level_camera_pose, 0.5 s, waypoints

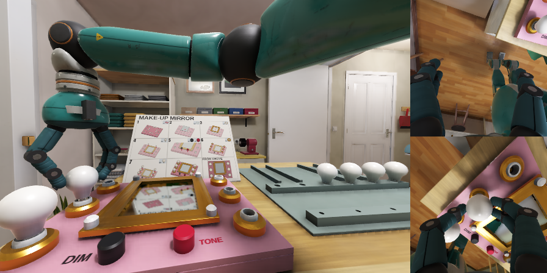R -229 79 251, 0 100 0, 50 0 87, 40, tips 0 -29 145, 12 28 146, -12 29 146. L -358 -41 14, 0 100 0, 94 0 34, 126, tips 0 75 145, 12 -74 147, -12 -74 147. Base. Head -20 2. Camera 177, 0 3 100, 100 0 0
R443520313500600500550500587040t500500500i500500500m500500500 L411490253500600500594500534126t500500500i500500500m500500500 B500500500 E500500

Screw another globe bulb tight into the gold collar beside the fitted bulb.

R443520313500600500600500495025t500514496i500488497m500488497
